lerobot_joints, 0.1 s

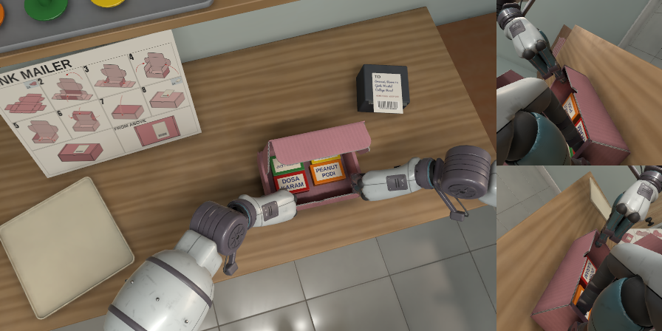R joints 107 54 -80 107 90 -46 -46, 761 -129 71, 41 2 -91, 5 100 5, 0, tips 21 44 153, 24 73 156, 8 56 78. L joints 127 49 -107 101 116 -35 -67, 779 102 74, 40 -10 -91, 10 99 -7, 0, tips 21 -42 153, 24 -71 156, 9 -55 78. Torso joints 384. Camera 619 225 1007, 26 -10 -96, -29 -96 2
{"right_j1.pos": 106.8, "right_j2.pos": 53.8, "right_j3.pos": -80.0, "right_j4.pos": 106.6, "right_j5.pos": 89.7, "right_j6.pos": -46.0, "right_j7.pos": -45.9, "right_grip.pos": 0, "right_thumb_x.pos": 21.0, "right_thumb_y.pos": 44.4, "right_thumb_z.pos": 153.0, "right_index_x.pos": 24.0, "right_index_y.pos": 72.9, "right_index_z.pos": 155.8, "right_middle_x.pos": 8.4, "right_middle_y.pos": 56.0, "right_middle_z.pos": 78.2, "left_j1.pos": 127.3, "left_j2.pos": 49.0, "left_j3.pos": -106.8, "left_j4.pos": 100.5, "left_j5.pos": 115.8, "left_j6.pos": -34.5, "left_j7.pos": -67.0, "left_grip.pos": 0, "left_thumb_x.pos": 21.2, "left_thumb_y.pos": -42.4, "left_thumb_z.pos": 153.0, "left_index_x.pos": 24.3, "left_index_y.pos": -70.9, "left_index_z.pos": 155.7, "left_middle_x.pos": 9.0, "left_middle_y.pos": -55.4, "left_middle_z.pos": 78.3, "t1.pos": 384.1}

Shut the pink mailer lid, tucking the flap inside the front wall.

{"right_j1.pos": 106.8, "right_j2.pos": 53.8, "right_j3.pos": -80.0, "right_j4.pos": 106.6, "right_j5.pos": 89.8, "right_j6.pos": -46.0, "right_j7.pos": -46.0, "right_grip.pos": 2, "right_thumb_x.pos": 22.0, "right_thumb_y.pos": 41.3, "right_thumb_z.pos": 153.0, "right_index_x.pos": 24.0, "right_index_y.pos": 74.9, "right_index_z.pos": 154.8, "right_middle_x.pos": 8.4, "right_middle_y.pos": 56.0, "right_middle_z.pos": 78.1, "left_j1.pos": 127.3, "left_j2.pos": 48.9, "left_j3.pos": -106.8, "left_j4.pos": 100.6, "left_j5.pos": 115.7, "left_j6.pos": -34.5, "left_j7.pos": -66.9, "left_grip.pos": 3, "left_thumb_x.pos": 21.2, "left_thumb_y.pos": -39.4, "left_thumb_z.pos": 153.0, "left_index_x.pos": 23.3, "left_index_y.pos": -73.8, "left_index_z.pos": 155.7, "left_middle_x.pos": 9.0, "left_middle_y.pos": -55.4, "left_middle_z.pos": 78.2, "t1.pos": 384.0}
